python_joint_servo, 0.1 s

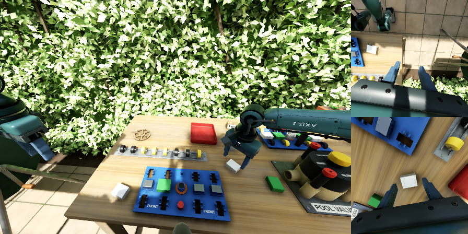R joints 106 49 -113 107 -83 76 -74, 443 -222 60, 0 0 -100, 77 63 0, 65. L joints 122 87 -100 117 102 -109 20, 331 403 193, -1 0 -100, 21 98 0, 49. Torso joints 291. Base. Camera 119 4 460, 85 4 -53, 5 -100 0
right.servo_j([1.847, 0.857, -1.980, 1.876, -1.454, 1.327, -1.290])
right.gripper.move(0.065)
left.servo_j([2.132, 1.518, -1.750, 2.049, 1.781, -1.901, 0.352])
left.gripper.move(0.049)
torso.move(0.291)
base.move(0.000, 0.000, 0.000)

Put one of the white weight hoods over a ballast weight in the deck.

right.servo_j([1.827, 0.866, -1.993, 1.865, -1.478, 1.313, -1.288])
